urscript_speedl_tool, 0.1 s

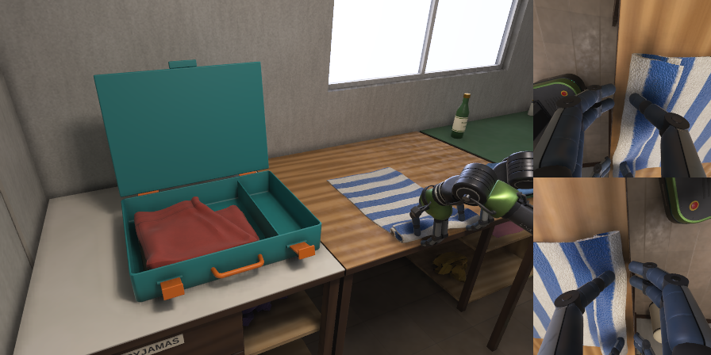R 584 598 862, -6 99 13, 39 14 -91, 19, tips 0 -19 145, 12 18 147, -12 17 147. L 427 600 795, -5 99 12, -39 -13 91, 19, tips 0 19 146, 12 -17 147, -12 -18 147. Base. Camera 620, 0 46 89, 100 1 0

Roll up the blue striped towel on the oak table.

speedl(in_tool([0.000, 0.003, -0.001, 0.16, -0.03, 0.00]), a=5) # right
rq_move(220) # right
set_thumb([0.000, 0.000, 0.000]) # right
set_index([0.000, 0.000, 0.000]) # right
set_middle([0.000, 0.000, 0.000]) # right
speedl(in_tool([0.002, 0.002, -0.003, -0.20, 0.00, 0.00]), a=5) # left
rq_move(217) # left
set_thumb([0.000, 0.000, 0.000]) # left
set_index([0.000, 0.000, 0.000]) # left
set_middle([0.000, 0.000, 0.000]) # left
set_base([0.000, 0.000, 0.00])
